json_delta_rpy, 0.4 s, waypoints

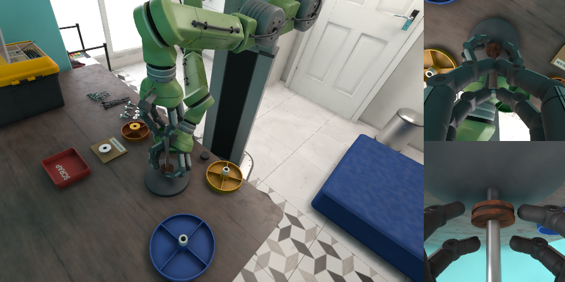R 564 -23 49, 64 -11 -76, 17 99 0, 52, tips 19 -38 143, 18 30 131, -18 23 130, -18 -23 130. L 562 -19 236, 0 -1 -100, 10 -99 1, 0, tips 18 7 146, 18 -6 146, -18 -11 146, -18 9 146. Base. Camera 932 227 632, -69 -21 -69, -40 91 12

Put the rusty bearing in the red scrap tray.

{"right": {"position": {"x": 2.5, "y": 3.6, "z": -11.0}, "rotation": {"roll": -0.6, "pitch": -3.8, "yaw": 14.2}, "grip": 0.39, "thumb": {"thumb_x": -0.1, "thumb_y": 3.3, "thumb_z": -8.0}, "index": {"index_x": 0.0, "index_y": 0.5, "index_z": 0.4}, "middle": {"middle_x": 0.0, "middle_y": 5.9, "middle_z": 0.6}, "ring": {"ring_x": 0.0, "ring_y": -5.8, "ring_z": -0.2}}, "left": {"position": {"x": -0.7, "y": 0.4, "z": -3.7}, "rotation": {"roll": 0.2, "pitch": 0.0, "yaw": 0.0}, "thumb": {"thumb_x": 0.0, "thumb_y": -2.3, "thumb_z": -1.0}, "index": {"index_x": 0.0, "index_y": 3.2, "index_z": -2.0}, "middle": {"middle_x": 0.0, "middle_y": 4.4, "middle_z": -0.8}, "ring": {"ring_x": 0.0, "ring_y": -3.1, "ring_z": -1.0}}, "base": {"forward": -0.1, "left": -0.1, "turn_left": 0.0}}
